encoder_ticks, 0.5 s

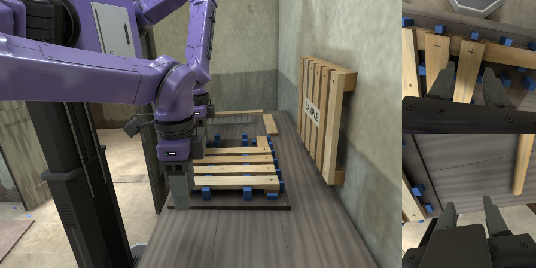R joints 69 84 87 131 -82 -87 74, 353 -307 913, 0 0 -100, 2 -100 0, 47. L joints 117 -2 41 115 90 42 -90, 336 12 880, 1 0 -100, -1 100 0, 47. Torso joints 831. Base. Camera 476 -708 1193, -18 91 -36, 98 16 -10
2832,3006,3039,3539,1114,1054,2887,47,3375,2021,2517,3356,3074,2525,1018,47,831,0,0,2048

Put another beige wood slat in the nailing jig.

2831,3005,3039,3538,1113,1054,2888,47,3346,2095,2542,3353,2945,2421,1123,47,832,0,0,2048
